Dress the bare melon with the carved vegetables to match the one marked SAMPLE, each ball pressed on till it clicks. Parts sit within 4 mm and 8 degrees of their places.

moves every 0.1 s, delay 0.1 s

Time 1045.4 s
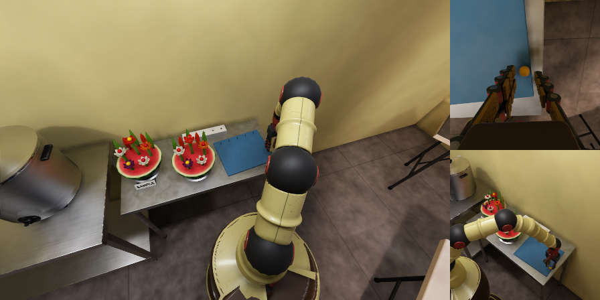C553 R570726430500600500595500530034e552580360

hold
R500502499
R500507499
R499510499
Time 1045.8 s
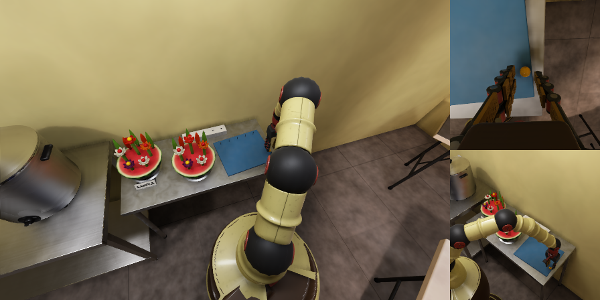C553 R571727430500600500595500530034e552581361

R499511499
R500508498
R500505498
R500502499
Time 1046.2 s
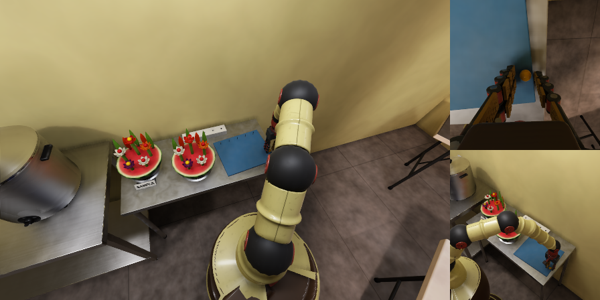C553 R570732430500600500595500530034e553584362

hold
hold
R500498499500500499466
hold
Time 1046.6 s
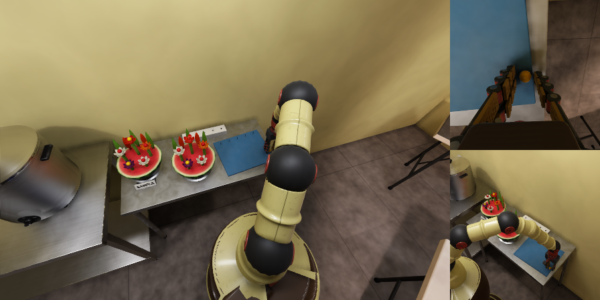C553 R570732430500600500595500530034e552584363

hold
R500498498
hold
hold
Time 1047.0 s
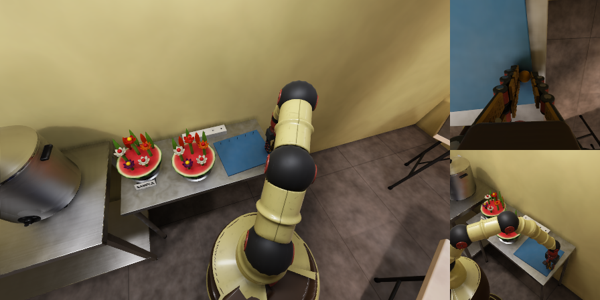C553 R570732430500600500595500530019e552584363

hold
hold
hold
hold
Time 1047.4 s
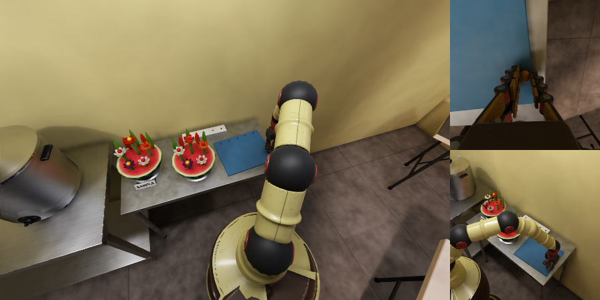C553 R570732430500600500595500530018e552584363

R500496499
R499493499
R498489499
R494484498
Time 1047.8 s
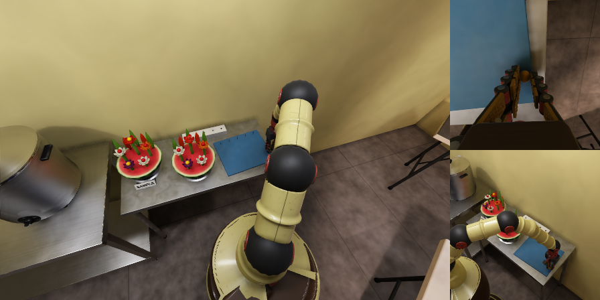C553 R570730430500600500595500530018e552583362

R482476496500502501500
R468470494500504501500
R459467492500505500500
R455467492499506500500
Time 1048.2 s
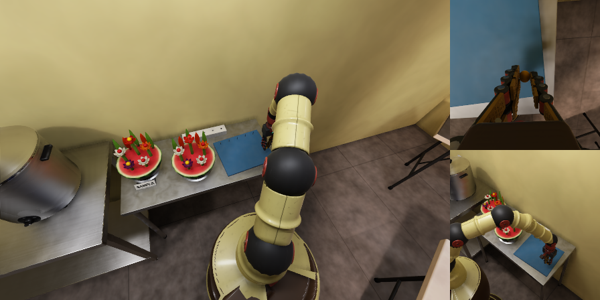C553 R558719428500600501597499526018e544573357

R455467492499508501500
R455468492500508501500
R454468492500507501500
R453468492499507501500
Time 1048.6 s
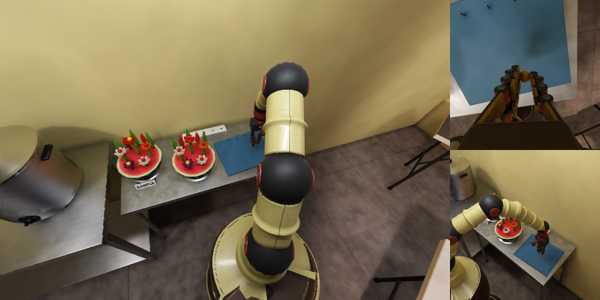C553 R539706425501600501599499515018e534563350

R453469492499508501500
R453470492500508501500
R452470492500508501500
R452470493499508501500
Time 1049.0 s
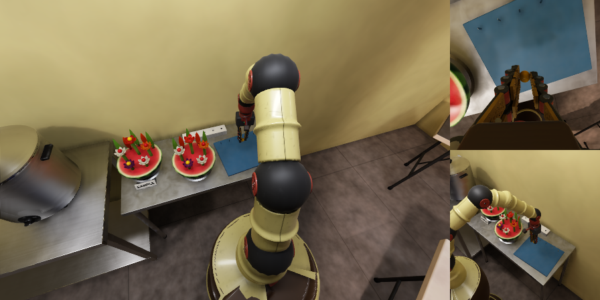C553 R519694422500600501600500503018e525555343

R452471492499507501500
R451473492500507501500
R450473492500508501500
R450474491499508501500
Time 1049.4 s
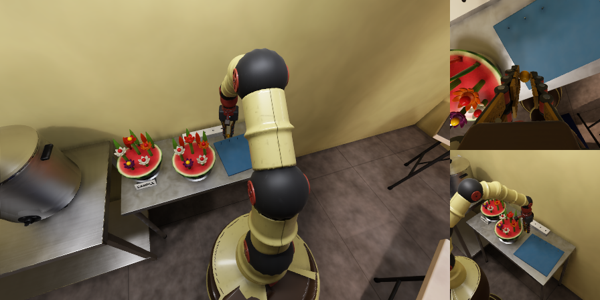C553 R499682420500600500600500492018e516550337

R450475492500508501500
R449477492500507500500
R448478491500507500500
R448481492500507501500
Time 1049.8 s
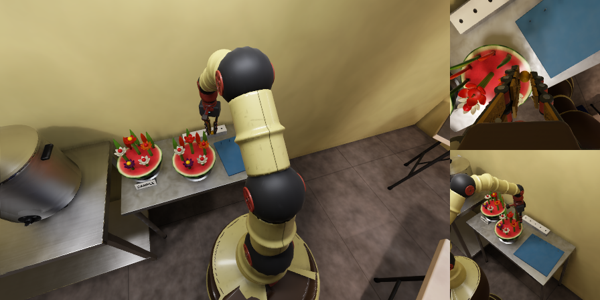C553 R474672416501600501598499480018e508548332

R448488491499507501500
R450493492499506501500
R462499494
R477503496
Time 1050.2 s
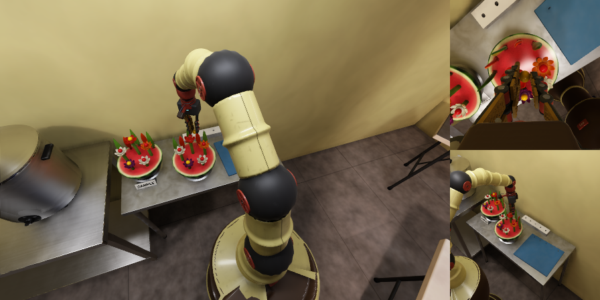C553 R456670413501600500596499473018e500549332

R490503497
R497501498
hold
hold
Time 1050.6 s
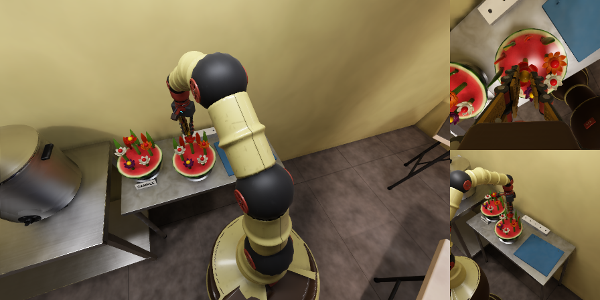C553 R454671413500600500596500474018e498550332

hold
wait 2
R502499500
hold
hold
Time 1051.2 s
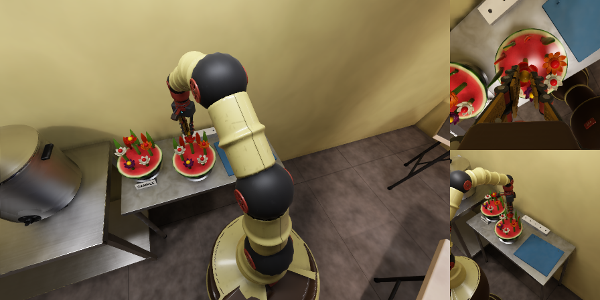C553 R454671413500600500596500474018e498550333

hold
R500501495
R499504491
R499506492
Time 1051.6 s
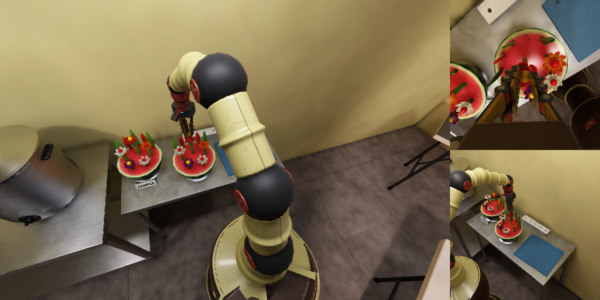C553 R454673411500600500596500474018e498550332

R500507495
R501507498
R501507499
R501507500
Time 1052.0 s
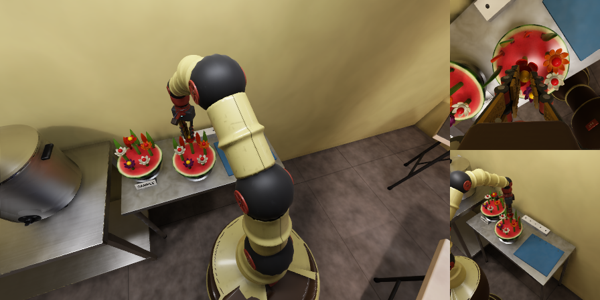C553 R454677410500600500596500474018e497551333

R501508499
R501507499
R501509499
R501510499500500500500
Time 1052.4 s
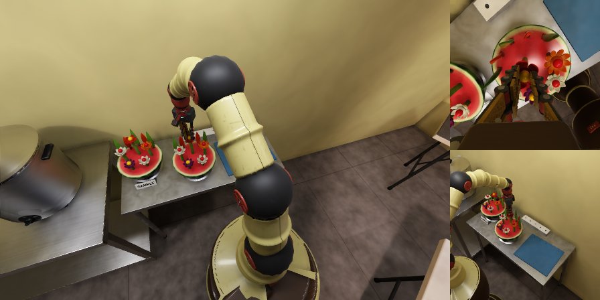C553 R453678411500600500596500474018e496552335

hold
hold
R501505499
R501502499
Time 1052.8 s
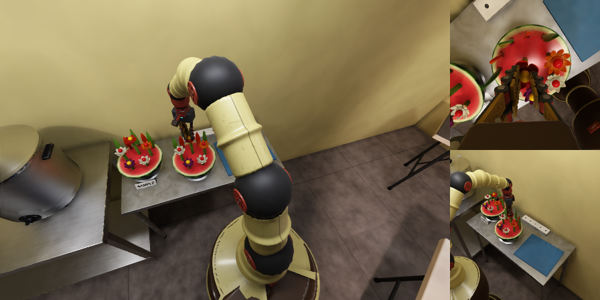C553 R453678412500600500596500473018e496552335

R501499499
R501497499
R501496499
hold
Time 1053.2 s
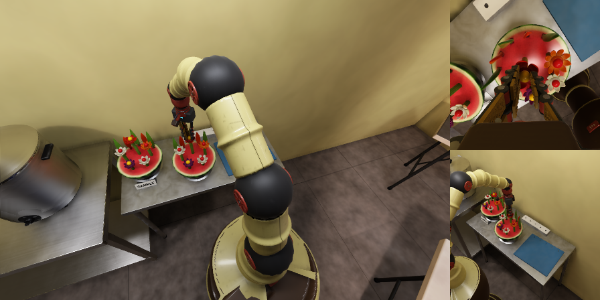C553 R453678411500600500596500473018e497552333

hold
R501496499500500500510
hold
hold
hold
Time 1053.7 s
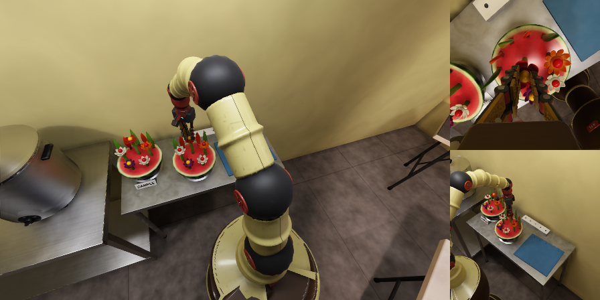C553 R454678410501600500596499474018e497551333

hold
hold
hold
hold
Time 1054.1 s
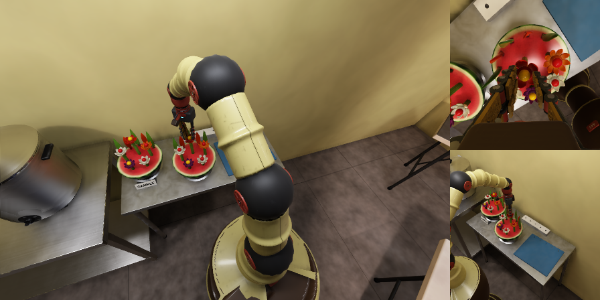C553 R454677411500600500596500474028e497551333

hold
hold
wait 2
R501492499
R502483499500500500540
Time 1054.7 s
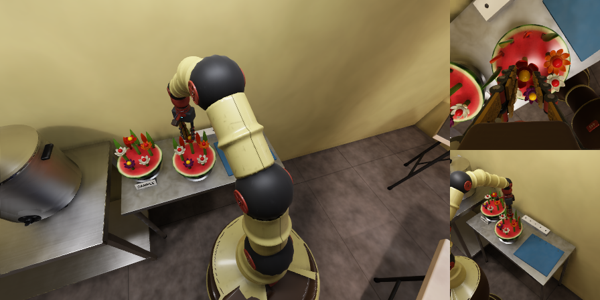C553 R454676410500600500596499474028e497551333

R506472496501500501540
R513466491500500500540
R524463485500500500540
R534467479500500500540
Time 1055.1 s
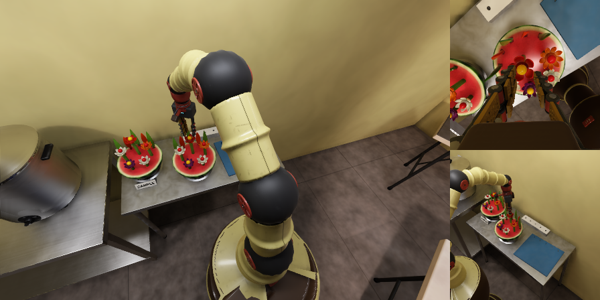C553 R459664407500600500596500474042e503544325

R540474475500500500540
R543480473499500500540
R544485473499500499540
R544489473499500499540
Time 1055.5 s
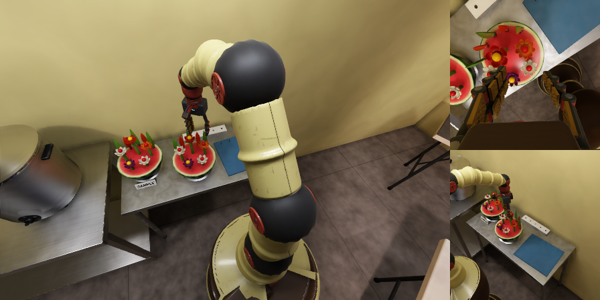C553 R474655398499600501596501474073e513535311

R542492473499500499540
R538494475499500499540
R532496480499500499537
R526497484
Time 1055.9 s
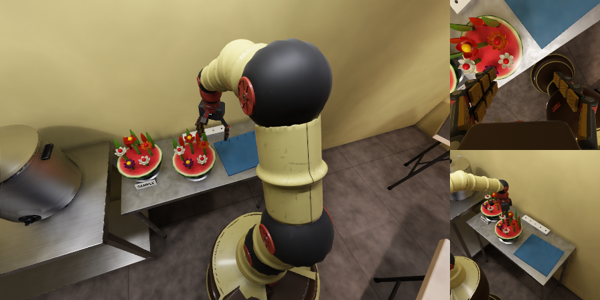C553 R492652387499600501596501474113e521531300

R518498489
R512498492
hold
hold
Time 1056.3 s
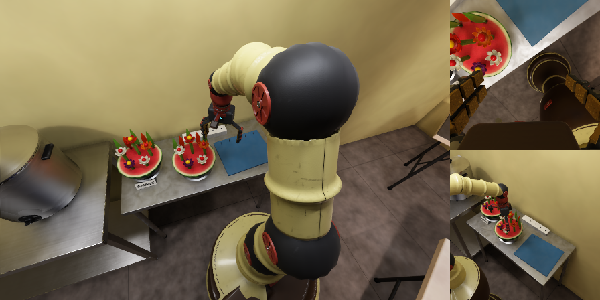C553 R497652384499600500596501474132e523530297

R501499499
hold
hold
hold
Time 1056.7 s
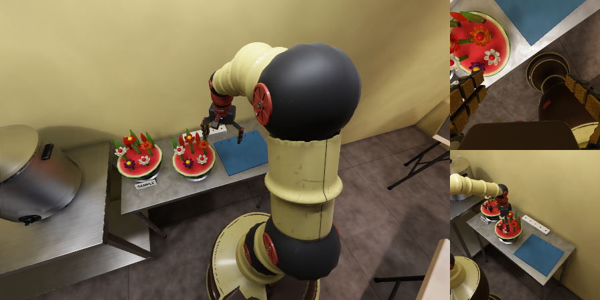C553 R497652384500600500596500474132e523530297

hold
hold
hold
hold
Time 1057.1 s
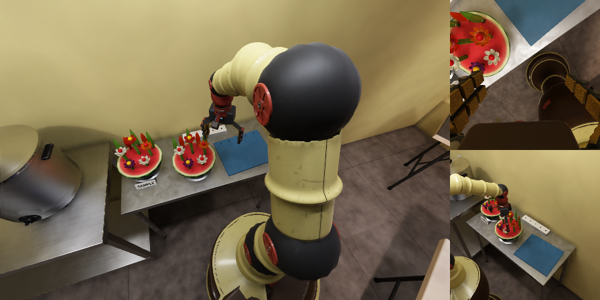C553 R497652384500600500596500474132e523530297

hold
hold
hold
hold
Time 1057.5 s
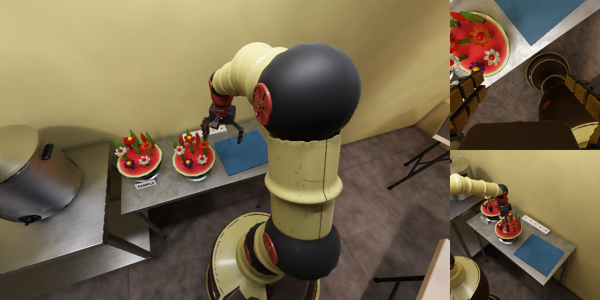C553 R497652384500600500596500474132e523530297

done
